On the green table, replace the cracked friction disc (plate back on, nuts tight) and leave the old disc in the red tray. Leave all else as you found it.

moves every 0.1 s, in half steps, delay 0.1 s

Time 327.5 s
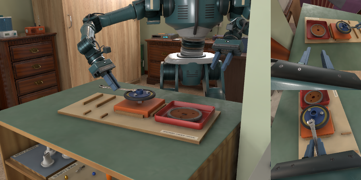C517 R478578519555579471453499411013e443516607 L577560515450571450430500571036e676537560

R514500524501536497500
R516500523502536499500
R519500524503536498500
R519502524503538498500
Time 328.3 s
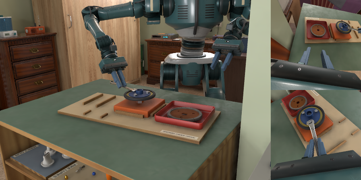C517 R483578525535578449419499442014e440507619 L577560515450571450430500571036e676537560

R510502508
hold
hold
R502502503503494498500
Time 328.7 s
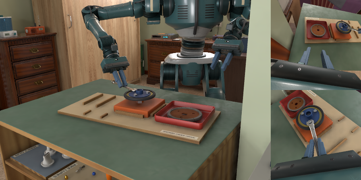C517 R484578526534578447416499446014e440506620 L577560515450571450430500571036e676537560

R497502499503486498500
R496502498502488499500
R495500496500492500500
R493500497
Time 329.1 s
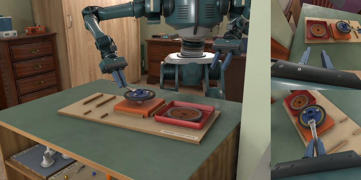C517 R484578526539578451421501439013e440507619 L577560515450571450430500571036e676537560

R491498501
R489492504
R488486507
R488480507
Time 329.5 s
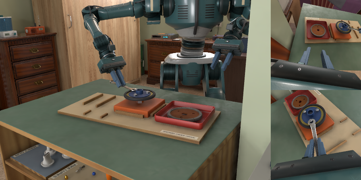C517 R482577527540578452422501437013e440506619 L577560515450571450430500571036e676537560

R491476505
R495478503
R498484501
R500492500
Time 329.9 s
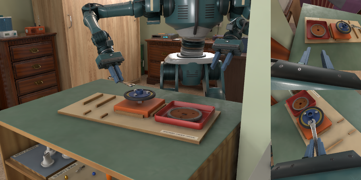C517 R480573527539578451422501438013e439503622 L577560515450571450430500571036e676537560

R503498501500502500500
R512500500500510500500
R523502500501518502500
R537502499501528502500
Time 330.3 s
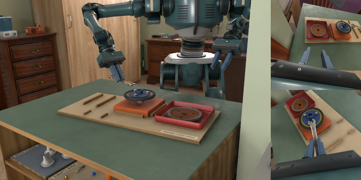C517 R482572527537578450419501442013e439503622 L577560515450571450430500571036e676537560

R544500499500536500500
R548500499499540498500
R556500500500544500500
R560500499500550500500
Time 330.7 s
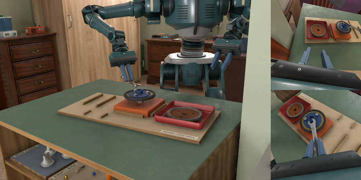C517 R492573527522579442406500465013e440506620 L577560515450571450430500571036e676537560

R563500497499556498500
R567502500497562499500
R564504502498556501500
R550510503500544500500
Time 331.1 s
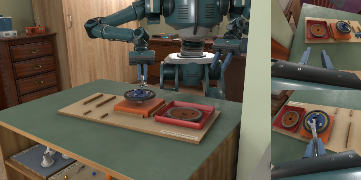C517 R506573527497578438400500506013e444522607 L577560515450571450430500571036e676537560

R530516503500528500500
R513520502500514500500
R504518500
R500512500
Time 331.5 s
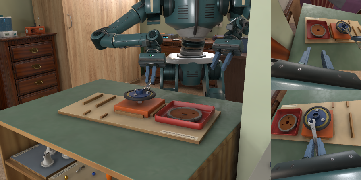C517 R512576528486578439403500523013e453535597 L577560515450571450430500571036e676537560

R500508500
hold
hold
hold
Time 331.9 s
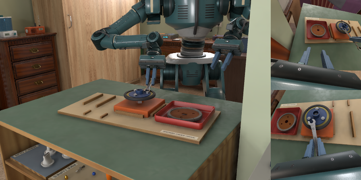C517 R512577528486578439403500523013e454536597 L577560515450571450430500571036e676537560

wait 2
R504498500496498500500e492466479
R506500499494498501500e484436461
R511502496493498500500e489424446
R510504497495498499500e497412437
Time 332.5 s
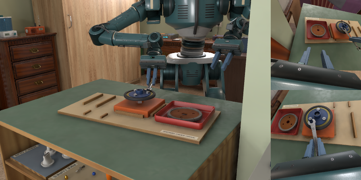C517 R513577527486576437403501522013e452529593 L577560515450571450430500571036e676537560

R496502498497500502500e498420450
R489500497e501452474
R493500492
R499500494500500500500
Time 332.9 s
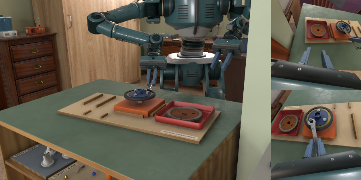C517 R512578527485574435403500522013e451515583 L577560515450571450430500571036e676537560

R500498496
R500498496
R499500494
R500500496
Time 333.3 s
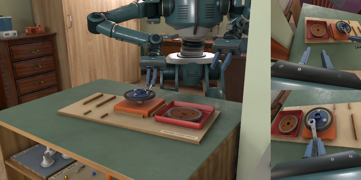C517 R512578526485574435403500522013e451514583 L577560515450571450430500571036e676537560

R502500496
hold
hold
hold
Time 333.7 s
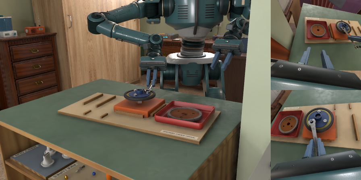C517 R512578525485574435403500523013e452514583 L577560515450571450430500571036e676537560

hold
hold
R503498501
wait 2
R502498496
R503496493502498499500
R505496492503500498500
R507498491503504498500
R512498493502512499500
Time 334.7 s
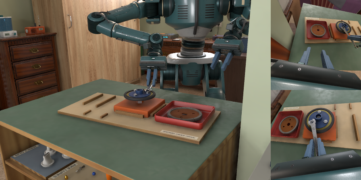C517 R512578524485575436403500523013e452514582 L577560515450571450430500571036e676537560

R518500494500520500500
R521500492500528500500
R524500490500530500500
R523500488499532498500e549514453
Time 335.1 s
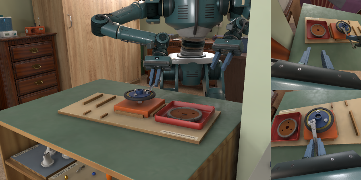C517 R515577523475576440408500538013e458517574 L577560515450571450430500571036e676537560

R523500488499532498500
R523500488499532498500e550510459
R524500486499532498500e549498457
R524500486501532497500e552490458
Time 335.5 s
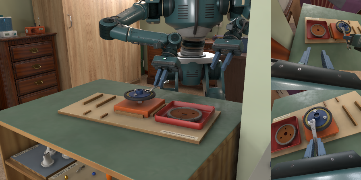C517 R519577520461576447420500559013e469520565 L577560515450571450430500571036e676537560

R523500484501532497500e551486460
R523500484499532498500e550484463
R521500485499532498500e549488469
R520500486499526498500e540490476
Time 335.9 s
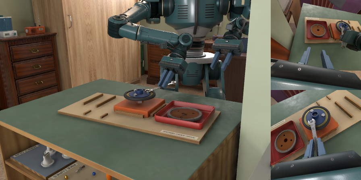C517 R522577517449576458436500577013e479518556 L577560515450571450430500571036e676537560

R515500491501518497500e528490484
R513498495501510497500
hold
hold
